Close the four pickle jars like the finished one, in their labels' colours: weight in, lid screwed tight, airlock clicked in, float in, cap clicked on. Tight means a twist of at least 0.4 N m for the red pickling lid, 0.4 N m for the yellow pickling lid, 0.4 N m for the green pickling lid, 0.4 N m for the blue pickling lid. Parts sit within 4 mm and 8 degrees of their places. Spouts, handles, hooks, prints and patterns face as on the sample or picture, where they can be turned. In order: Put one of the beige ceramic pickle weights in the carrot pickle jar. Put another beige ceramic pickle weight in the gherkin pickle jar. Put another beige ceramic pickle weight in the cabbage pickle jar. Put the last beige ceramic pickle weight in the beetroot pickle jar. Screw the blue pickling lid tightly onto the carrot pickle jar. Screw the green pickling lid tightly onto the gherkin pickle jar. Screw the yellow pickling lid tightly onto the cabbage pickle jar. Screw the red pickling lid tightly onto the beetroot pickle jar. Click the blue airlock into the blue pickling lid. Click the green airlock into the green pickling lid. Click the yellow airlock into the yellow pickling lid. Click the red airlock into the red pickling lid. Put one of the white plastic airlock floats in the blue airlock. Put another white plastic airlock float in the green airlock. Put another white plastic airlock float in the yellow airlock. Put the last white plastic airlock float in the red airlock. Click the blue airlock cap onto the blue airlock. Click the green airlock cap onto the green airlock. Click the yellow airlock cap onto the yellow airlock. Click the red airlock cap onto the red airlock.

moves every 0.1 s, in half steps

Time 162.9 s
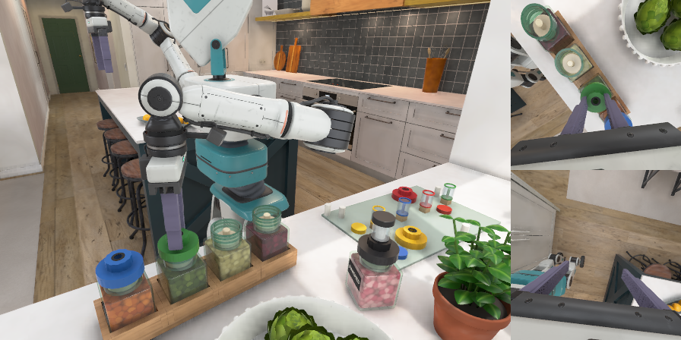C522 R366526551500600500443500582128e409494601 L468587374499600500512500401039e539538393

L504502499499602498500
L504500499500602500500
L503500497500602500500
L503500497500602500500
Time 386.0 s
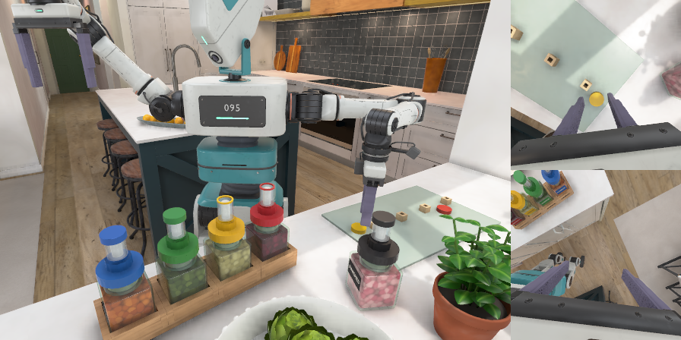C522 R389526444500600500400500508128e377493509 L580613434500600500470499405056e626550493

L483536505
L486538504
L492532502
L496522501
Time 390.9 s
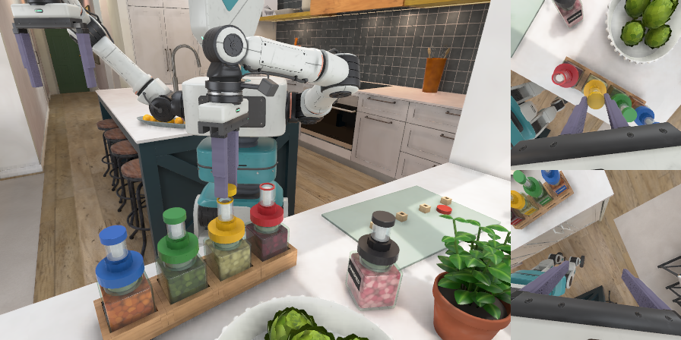C522 R389526444500600500400500508128e377493509 L490570389498600493470492405040e553519434

L499518498
L499508498498500501500
L499504496
L498502494
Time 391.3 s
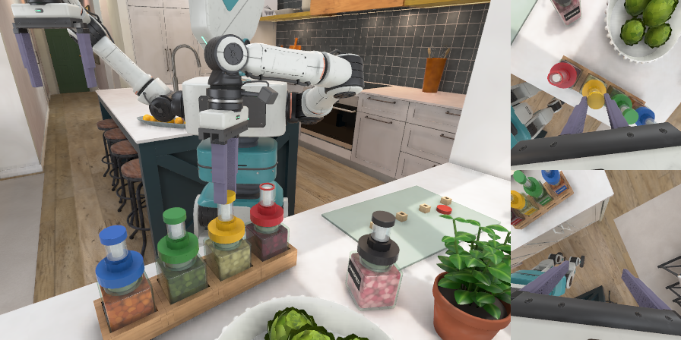C522 R389526444500600500400500508128e377493509 L490573389497599490470490405040e555519434

L499504496504500499500
L499504498508500498500
L501504502512500497500
L501506502514500496500
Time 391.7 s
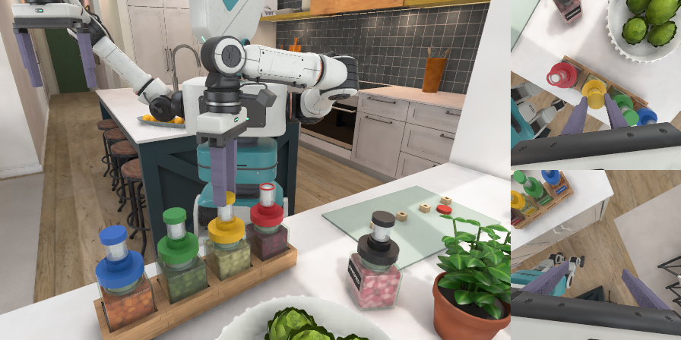C522 R389526444500600500400500508128e377493509 L490573388498600496470496405040e551520433

L501504502509500496500
hold
hold
L500500500
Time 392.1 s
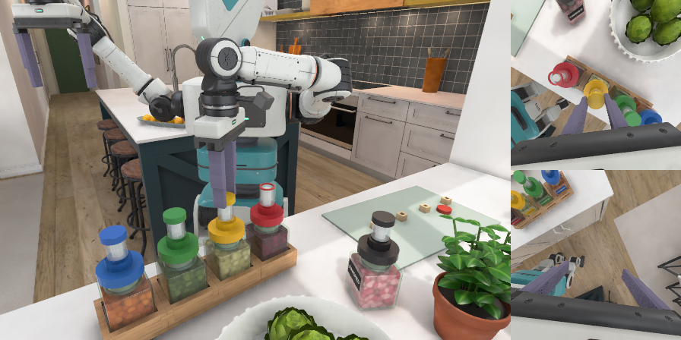C522 R389525444500600500400500508128e377493509 L490574389500600500470500405040e548521433

hold
L500506500
L500512500
L500514500
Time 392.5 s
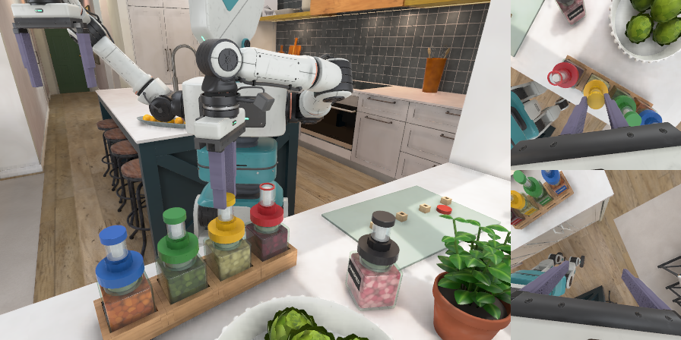C522 R389525444500600500400500508128e377493509 L490574389500600500470500405040e549521433

L500520500
L500526500
L500530500
L499532498
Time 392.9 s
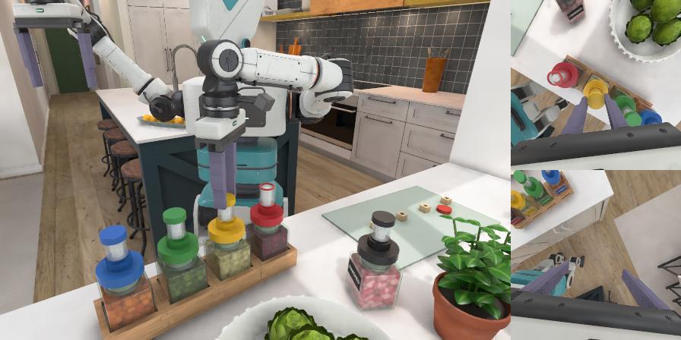C522 R389525445500600500400500508128e377493509 L490574389500600499470499405040e549521433

hold
hold
L500518500
L500506500502500499514
L500502500
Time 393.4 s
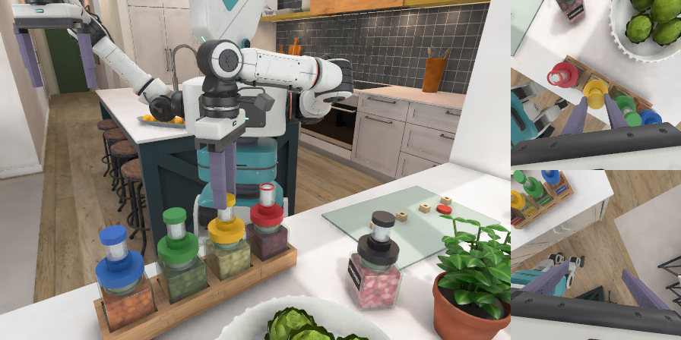C522 R389526444500600500400500508128e377494509 L490575389500600499470499405040e549521433

hold
hold
L500498500
L500486500
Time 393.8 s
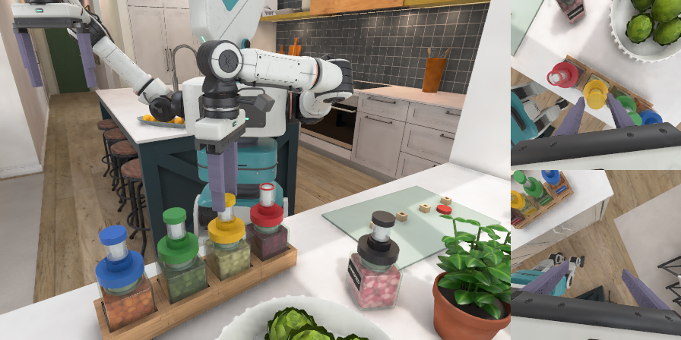C522 R389525444500600500400500508128e377493509 L490574389500600500470500405054e549521433

L500474500
L500468500
L500470500
L500480500
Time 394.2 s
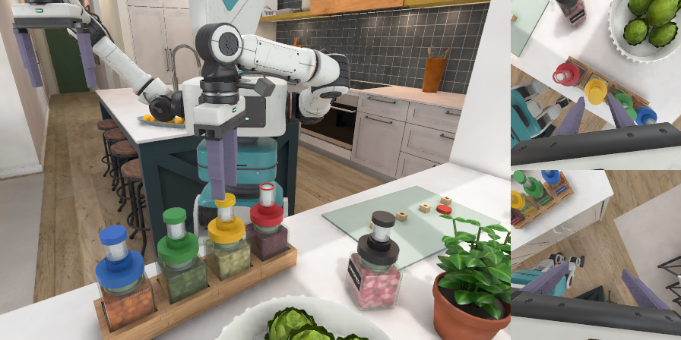C522 R389525444500600500400500508128e377493509 L490568388500600500470500405054e547519434

hold
hold
hold
B500500504
B500500518
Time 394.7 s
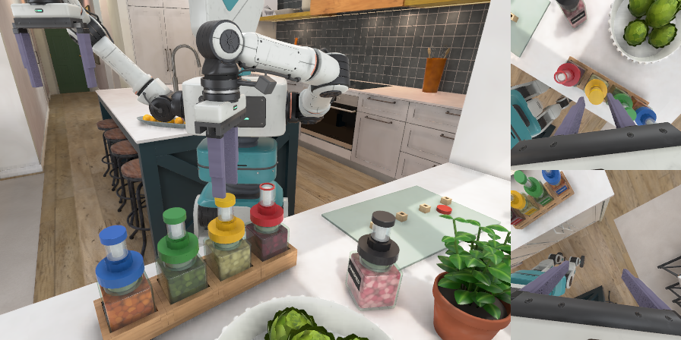C522 R390526443500600500400500507128e377493509 L491567389500600500471500404054e547518434

B500500536
R503500497 L504502499 B500500550
L506500498 B500500558
R502500499 B500500558
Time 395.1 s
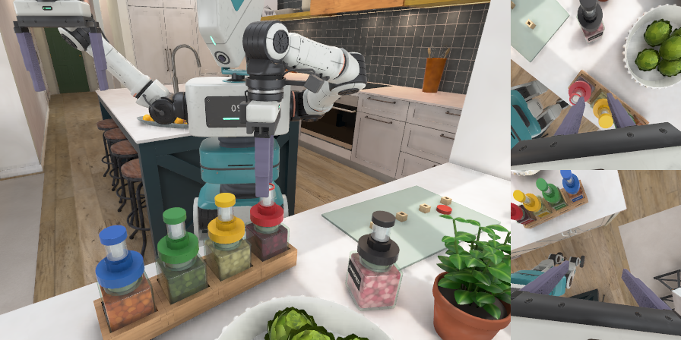C522 R404526428500600500400500491128e380493493 L513568390500600500487500401054e559518443

B500500551
L498500501 B500500538
B500500520
hold
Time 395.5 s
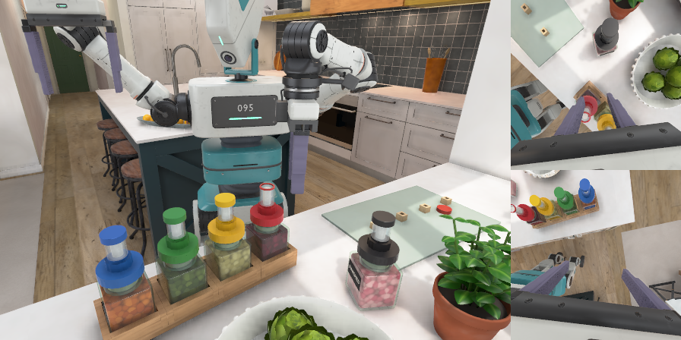C522 R414525420500600500402500481128e385493480 L525568393500600500496500400054e568518452

R496500501 L496500499
hold
hold
hold
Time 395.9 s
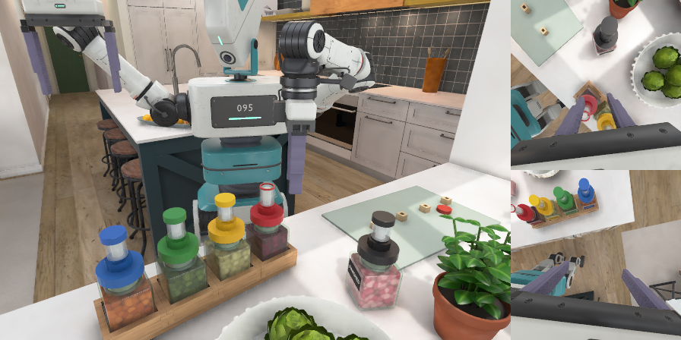C522 R413525421500600500402500482128e384493480 L524568393500600500496500400054e568518452

hold
hold
L526508514500498500503
L553518529500496500500
L577526540500494500500
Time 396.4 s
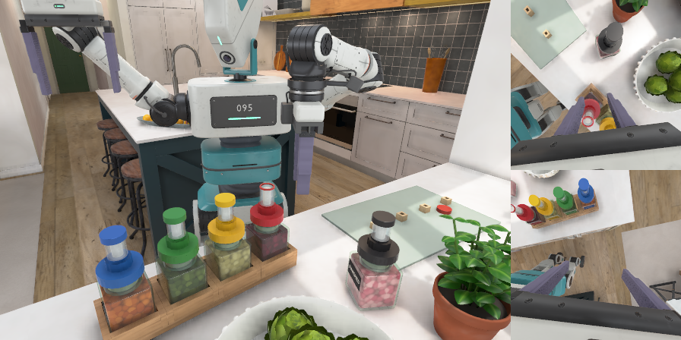C522 R413526420500600500402500482128e384493480 L528569395500600500497500400054e575519454

L584530544500494500500
L587530547500494500500
L589530547502494501500
L589532549502492501500
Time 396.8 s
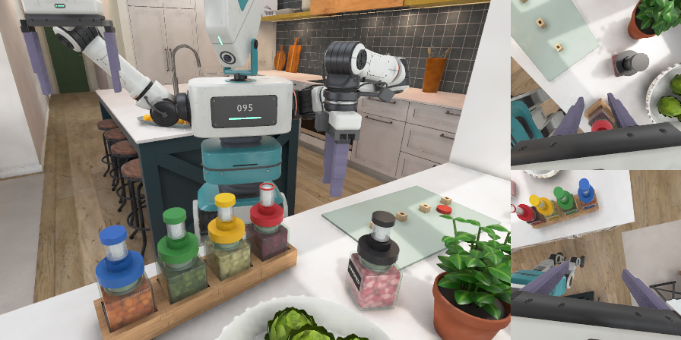C522 R413525421500600500402500482128e384493480 L549576406500600499502499400057e596523463

L589532549502492499500e573520559
L589532547502492499500e566518563
L587530547502492499500
L587530547502492499500
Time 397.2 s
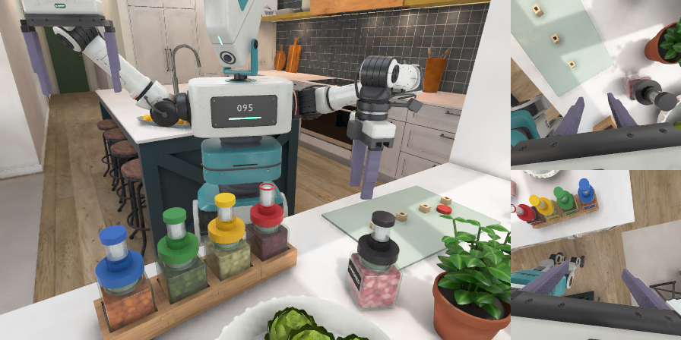C522 R413525421500600500402500482128e384493480 L569583416500600499509499400057e612528477

L589530547502490499500
L589530547501490498500
L589532547499492498500
L589532547500492500500
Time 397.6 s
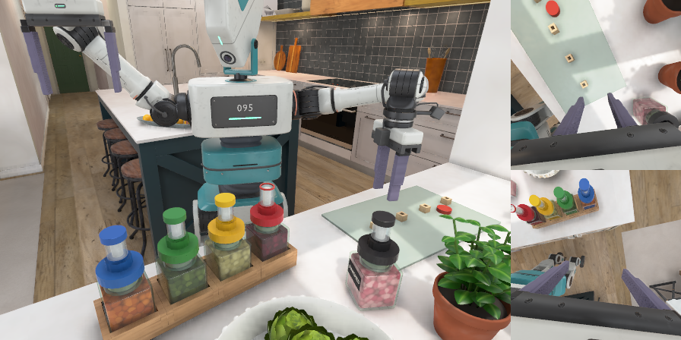C522 R413525421500600500402500482128e384493480 L589590426500600499516499401057e623535493

L589530549502490499500
L587530547502490499500
L587530547502492499500
L589530547499492498500
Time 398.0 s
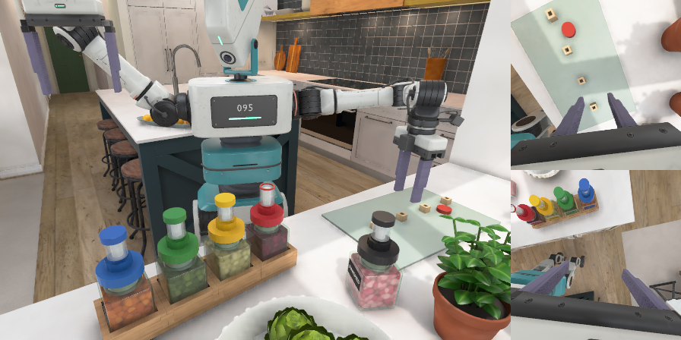C522 R413525421500600500402500482128e384493480 L609597437499600500522500403057e628542509

L589530547499492498500
L589532547502492499500
L589532547502494499500
L589530547499494498500
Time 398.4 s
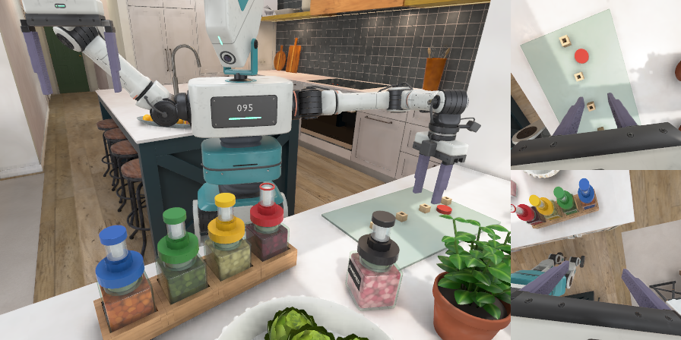C522 R413525421500600500402500482128e384493480 L629604447499600500528500404057e629547522

L587530547499494498500
L586530546
L582528543500498500500
L565522535
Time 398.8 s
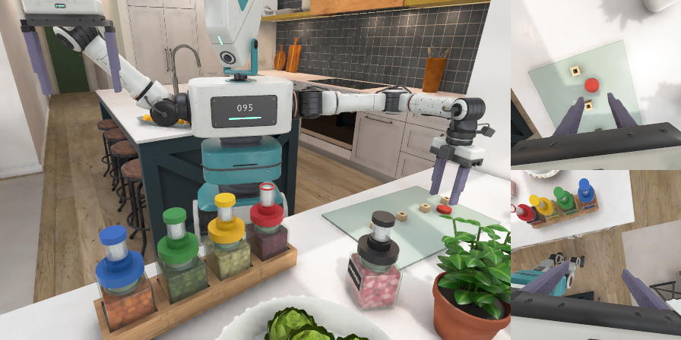C522 R413525421500600500402500482128e384493480 L648611457499600500531500405057e629550530

L546516527
L524508514
hold
hold
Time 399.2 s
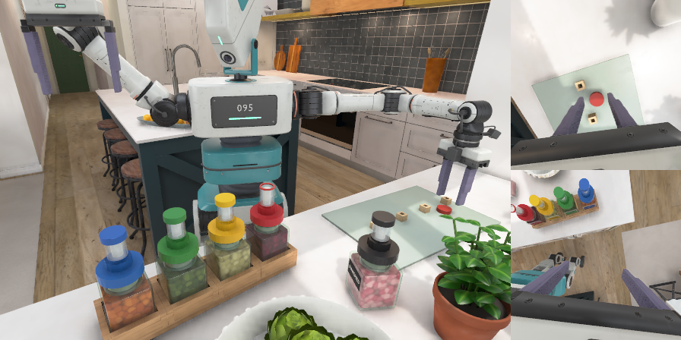C522 R413525421500600500402500482128e384493480 L654613461499600500531500405057e629551532

hold
hold
hold
L499500498
hold
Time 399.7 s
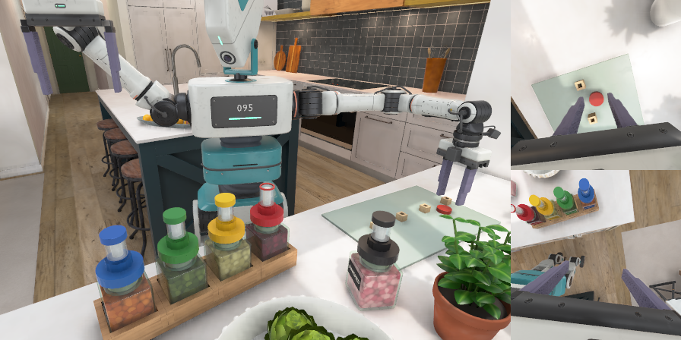C522 R413525421500600500402500482128e384493480 L654613461500600500531500405057e629551531

L499500498
hold
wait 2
L491518498
L482536496
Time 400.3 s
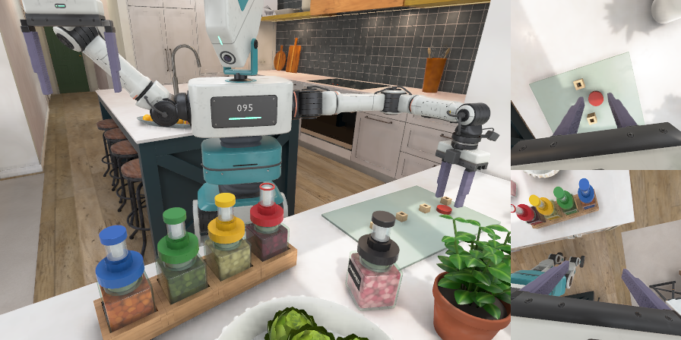C522 R413525421500600500402500482128e384493480 L653616460500600500531500405057e629551531

L485538498
L493532498
L498524499
L499514498
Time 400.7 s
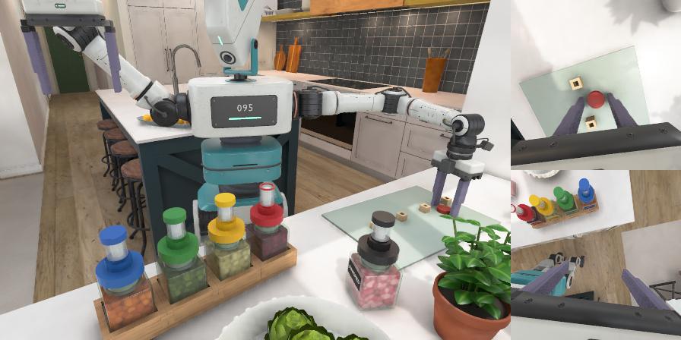C522 R413525421500600500402500482128e384493480 L651622460500600500531500405057e629551532

hold
L500500500
L500500500500500500477
hold
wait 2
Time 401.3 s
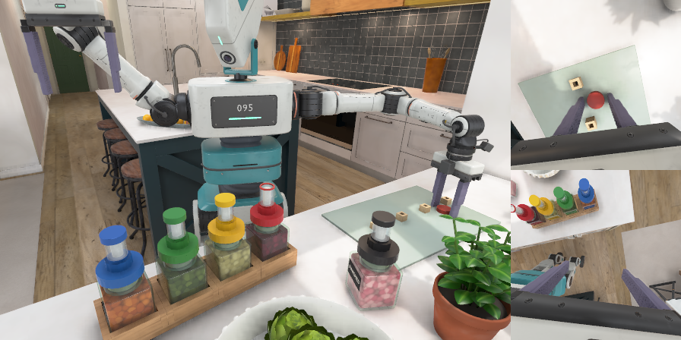C522 R413525421500600500402500482128e384493480 L651622460500600500531500405046e629551531

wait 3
L500500500500500500492
hold
hold
L498472499
L491444496
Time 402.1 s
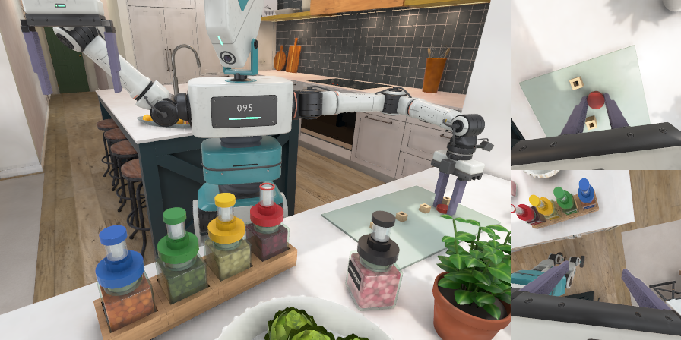C522 R413525421500600500402500482128e384493480 L651620459500600500531500405039e629551532

L461442485
L430452471
L414460463502500499500
L409464462
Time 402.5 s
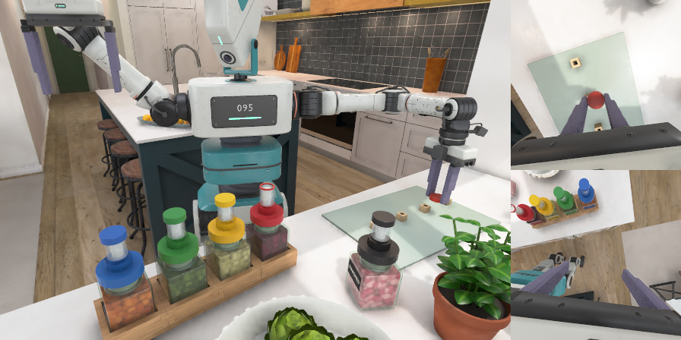C522 R413525421500600500402500482128e384493480 L641610455500600500531500405039e629550528

L409468462
L409468462
L409468460
L409466462e496474447
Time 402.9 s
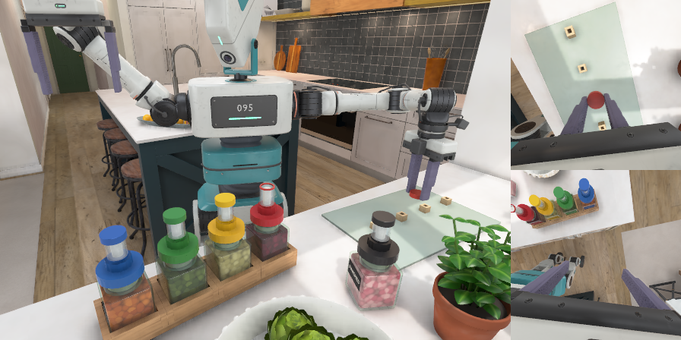C522 R413525421500600500402500482128e384493480 L618601446501600500531500405039e629547519

L409466462e495474441
L411466461e491478436
L409470462e487472433
L409468460e482470430
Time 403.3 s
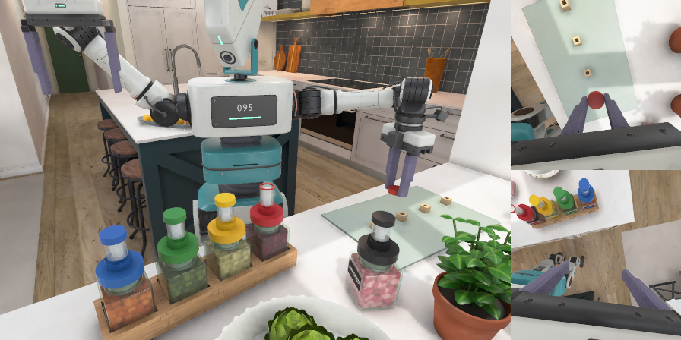C522 R413525421500600500402500482128e384493480 L597594438501600500531500405039e627541505

L409466462
L409466462
L411466461
L411468461
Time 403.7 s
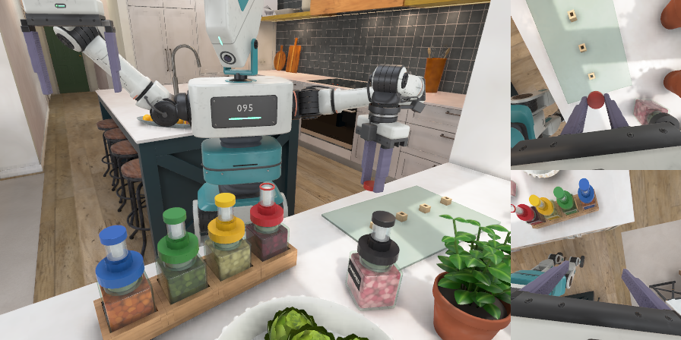C522 R413525421500600500402500482128e384493480 L577586429501600500531500405039e621535488

L409468462
L409466460e447464433
L409466462
L409468462
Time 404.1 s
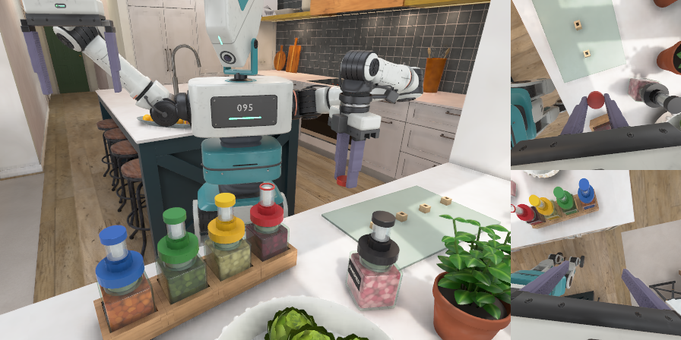C522 R413525421500600500402500482128e384493480 L557579421501600500531500405039e609528473

L409468462
L411468461
L411468461
L414468463
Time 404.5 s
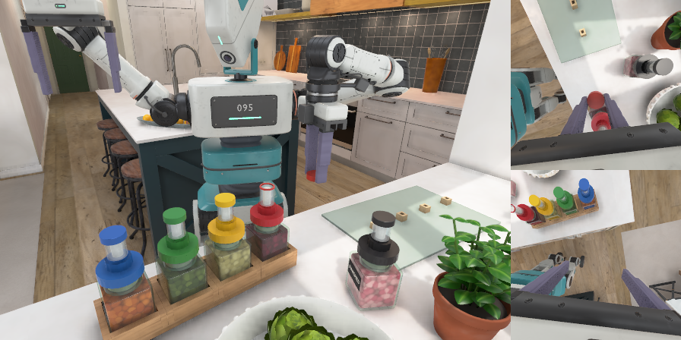C522 R413525421500600500402500482128e384493480 L539573414500600501531500405039e592522460

L427472467
L444480475
L470490487
hold
